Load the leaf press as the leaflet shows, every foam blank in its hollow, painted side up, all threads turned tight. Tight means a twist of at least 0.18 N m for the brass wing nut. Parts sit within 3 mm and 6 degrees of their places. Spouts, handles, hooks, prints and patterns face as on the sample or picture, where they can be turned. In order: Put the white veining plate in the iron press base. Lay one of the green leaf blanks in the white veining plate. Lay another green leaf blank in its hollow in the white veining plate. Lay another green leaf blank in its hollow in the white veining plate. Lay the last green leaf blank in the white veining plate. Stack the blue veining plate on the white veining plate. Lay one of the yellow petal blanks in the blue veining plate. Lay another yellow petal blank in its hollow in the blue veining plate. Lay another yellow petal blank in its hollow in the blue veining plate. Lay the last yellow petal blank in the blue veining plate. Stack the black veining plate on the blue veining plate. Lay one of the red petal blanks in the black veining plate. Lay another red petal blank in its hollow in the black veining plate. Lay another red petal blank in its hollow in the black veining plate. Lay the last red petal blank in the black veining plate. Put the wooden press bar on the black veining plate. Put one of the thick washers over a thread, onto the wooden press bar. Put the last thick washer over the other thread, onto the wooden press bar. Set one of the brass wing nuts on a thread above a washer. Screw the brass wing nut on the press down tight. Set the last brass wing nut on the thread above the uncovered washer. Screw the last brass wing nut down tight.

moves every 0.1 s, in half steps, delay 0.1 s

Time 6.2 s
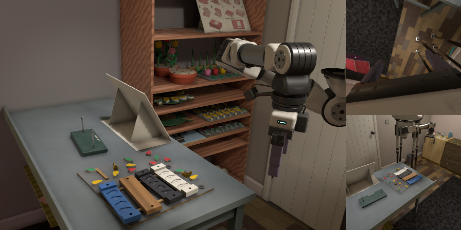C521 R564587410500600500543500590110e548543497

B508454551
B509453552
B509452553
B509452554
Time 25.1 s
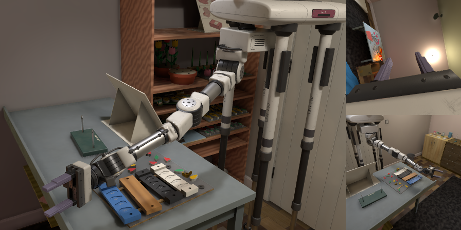C521 R426621416447497416502400502062e519601528

R466476521491520482500
R458470531487528474500
R453468545484536469500
R455466559478540462500
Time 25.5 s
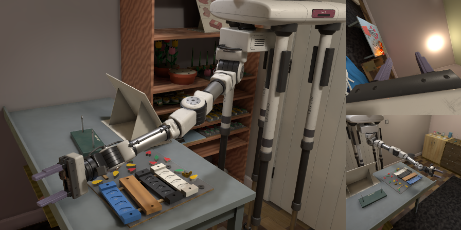C521 R417615422431501428485402512062e525597523

R457466575471546458500
R465472589466552453500
R478480602462556448500
R496490614455558445500e575456469
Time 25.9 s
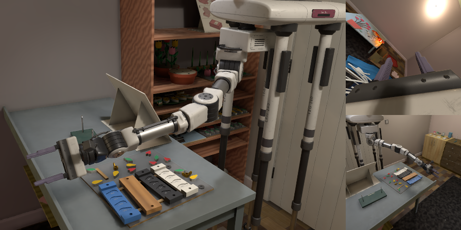C521 R410610437414511450467414538062e532592519

R517504626451562442500
R539522632448568439500
R564536632445570437500
R590550630445572437500e583460486
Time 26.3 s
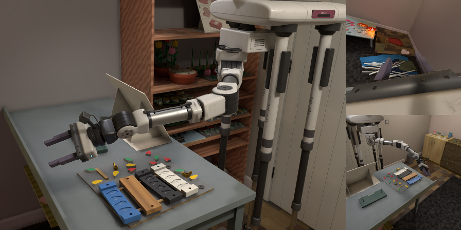C521 R415612462409537482464451579062e548583513

R613558624446572439500e586454491
R634566615450572438500
R649568603452572440500
R659568592456572441500
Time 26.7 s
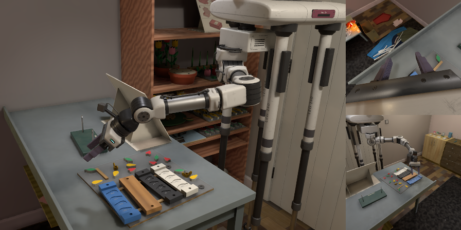C521 R439624486429570502499495600062e565574511

R664560581463568441500
R666552570468564444500
R659542559473558449500
R648532548480552453500e551472514
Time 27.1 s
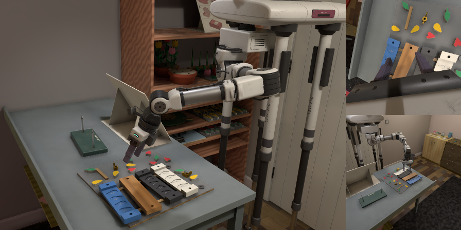C521 R472636502463593506546513588062e580566513

R631524539485546458500e545480514
R613516534489540464500e534482512
R593510526491532471500e528482512
R568504518493522479500e521486509
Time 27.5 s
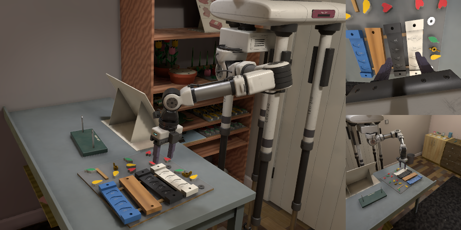C521 R498640510491600502573505568062e591561516

R544502510496514484500
R520502505
hold
hold
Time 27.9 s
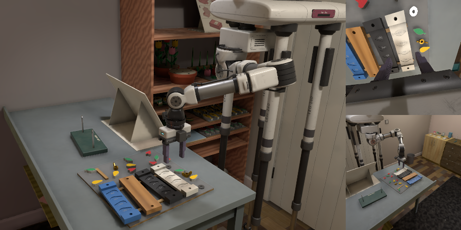C521 R506641512500600500579500562062e594559517

R500500500500500500500
hold
R500508500
R500524500
R498544500
R498560499
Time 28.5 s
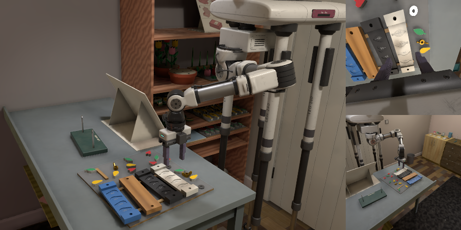C521 R506646512500600500579500562062e593562516

R498562499
R500552500e490524494
R500534500
hold
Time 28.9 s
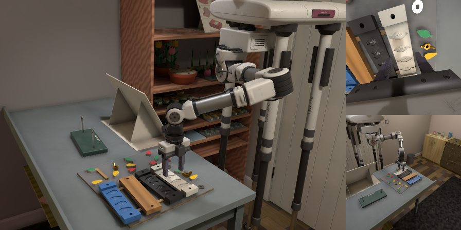C521 R506656512500600500579500562062e592567515

hold
hold
hold
R500514500
R498528500
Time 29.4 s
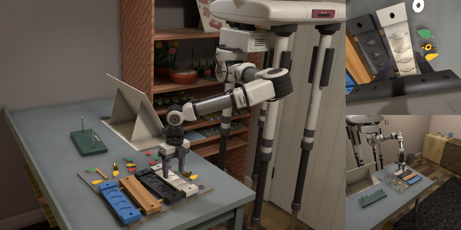C521 R506657512500600500579500562062e591568515

R498534500
R500526500
R502514501
hold
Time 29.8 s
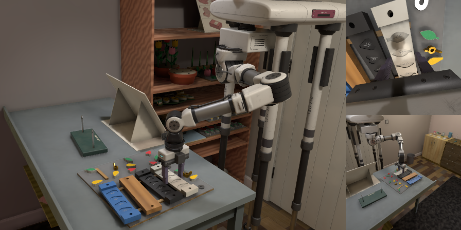C521 R506663512500600500579500562062e590571514

R500502500
R500500500500500500485
hold
R500500500
hold
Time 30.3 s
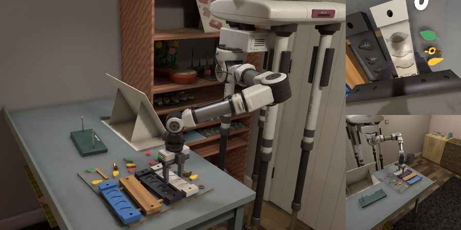C521 R506663512500600500579500562056e591572514

hold
hold
R498478500
R495454503
R478434520500502500500e490460500
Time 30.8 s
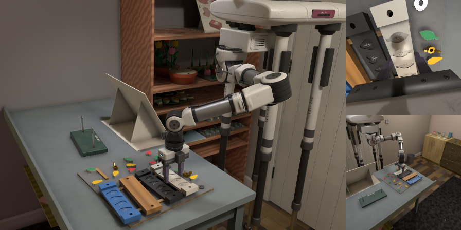C521 R505660512500600500579500562056e591571514

R456428540500504500500e466458496
R436438557500504500500e446468491
R426454566500504500500e429480489
R422466569500506500500e419488489
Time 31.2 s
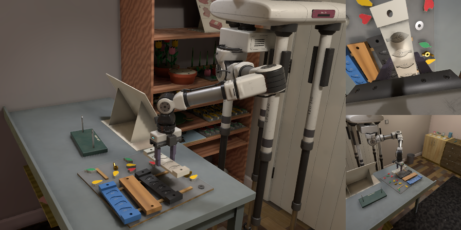C521 R496647521500600500580500560056e585564514

R421474571500506500500e414490493
R419480574500504500500e408494496
R417484574500504500500e403502499
R417486574500506500500e401500506
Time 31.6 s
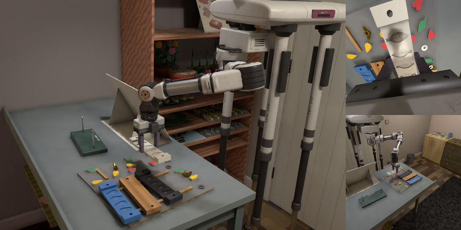C521 R480642536500600500582500557056e567562512

R417486574500506502500e402500512
R417486574500506502500e402500518
R417486574e402504522
R419488574500506500500e402506529
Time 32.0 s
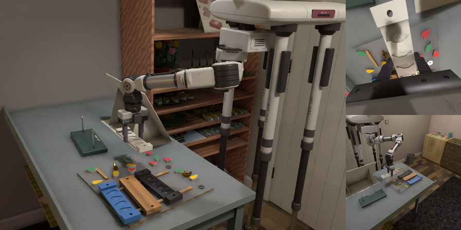C521 R461639553500600500584500554056e541562516

R419486574500506500500e405504534
R419486574500506500500e409504539
R417486574500504502500e407502548
R417488574500504502500e414504550
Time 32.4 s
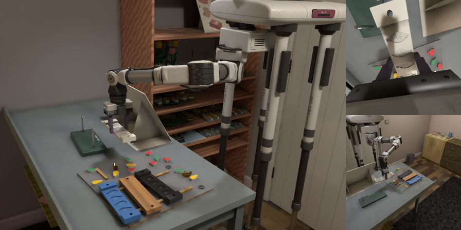C521 R444637568500600500586500550056e522563524

R417486574500504502500e415504556
R421488571500504500500e422508559
R428490565500504500500e427506562
R443494553500504502500e443508551
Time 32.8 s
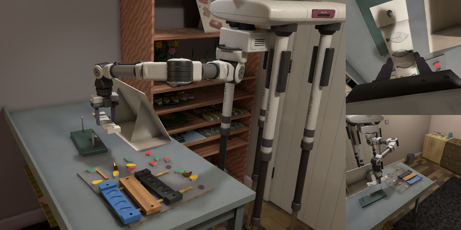C521 R428635583501600500588499548056e505564536

R458496537e460504539
R478498520
hold
R500500500500500500500
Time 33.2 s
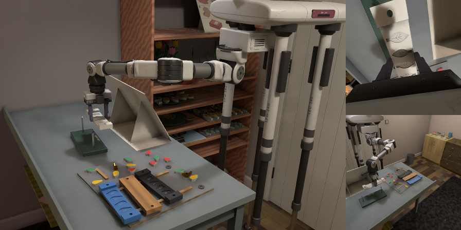C521 R422634588500600500588500547056e500565541

hold
hold
R483492506
R464484513
R440486525
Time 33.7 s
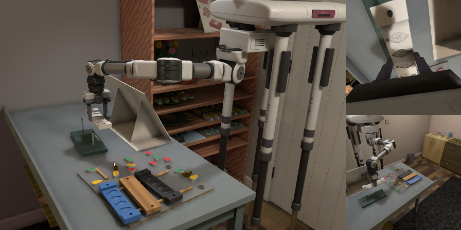C521 R420634589500600501588500547056e499565542

R429498530
R444514524
R466526513e477516532
R486522503e493506512
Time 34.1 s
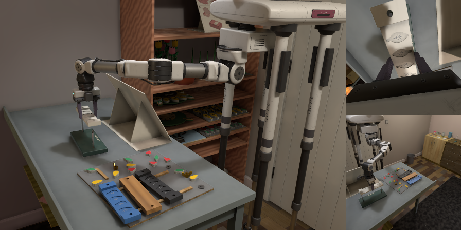C521 R408635594500600501588499547056e490568553

R496508501500502502500
hold
hold
hold
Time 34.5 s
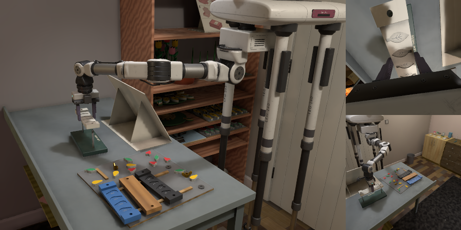C521 R407637594499600501589500546056e489569555

R500500500
R500502502
R500506502
R500510500
R500512500
R500510500
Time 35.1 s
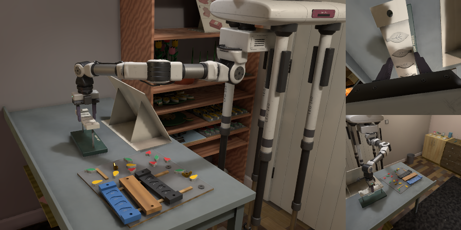C521 R407638595499600501589500546056e489570555

R500510500
R500510500
R500510500
hold
